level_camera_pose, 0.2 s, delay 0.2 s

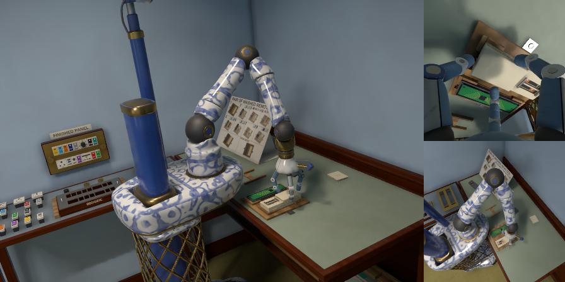R 214 708 1274, 2 100 -1, -89 1 -46, 71, tips 0 -44 146, 38 22 146, -38 22 147. Base. Camera 760, -4 34 94, 99 13 0
R554677568502600499411501454071t500500500i500500500m500500500 B500500500

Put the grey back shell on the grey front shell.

R546666581501600500423501436074t500498500i502501500m499501500
